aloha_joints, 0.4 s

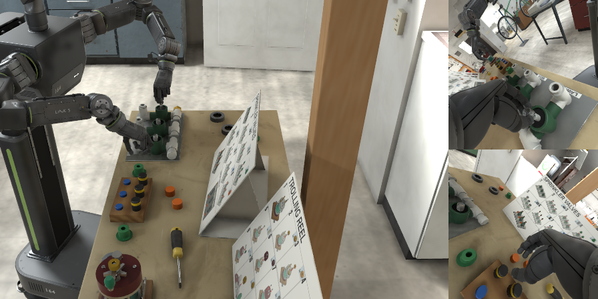R joints 113 67 -119 122 75 -46 33, 486 -215 153, 0 0 -100, 88 48 0, 27, tips 12 20 105, 20 59 105, 6 59 105, -9 34 56, -18 33 50. L joints 102 74 -117 124 112 -48 -50, 381 201 96, 0 0 -100, -7 100 0, 10, tips 13 -25 104, 20 -48 106, 5 -46 105, -9 -36 47, -18 -34 43. Torso joints 738. Base. Camera 1089 -1310 995, -24 79 -56, 96 29 1
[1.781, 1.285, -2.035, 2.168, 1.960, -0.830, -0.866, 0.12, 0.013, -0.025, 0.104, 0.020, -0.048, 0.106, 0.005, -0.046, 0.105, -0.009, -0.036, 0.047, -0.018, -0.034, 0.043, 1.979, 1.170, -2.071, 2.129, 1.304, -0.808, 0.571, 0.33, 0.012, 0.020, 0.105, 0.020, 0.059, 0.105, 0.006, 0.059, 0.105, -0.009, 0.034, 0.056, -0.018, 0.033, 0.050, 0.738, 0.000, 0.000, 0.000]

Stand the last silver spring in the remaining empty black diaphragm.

[1.771, 1.278, -2.037, 2.160, 1.959, -0.821, -0.873, 0.00, 0.014, -0.037, 0.101, 0.018, -0.040, 0.103, 0.005, -0.042, 0.103, -0.008, -0.035, 0.047, -0.018, -0.034, 0.043, 1.979, 1.171, -2.071, 2.129, 1.304, -0.808, 0.571, 0.33, 0.012, 0.020, 0.105, 0.020, 0.059, 0.105, 0.005, 0.059, 0.105, -0.009, 0.034, 0.056, -0.017, 0.033, 0.050, 0.738, 0.000, 0.000, 0.000]
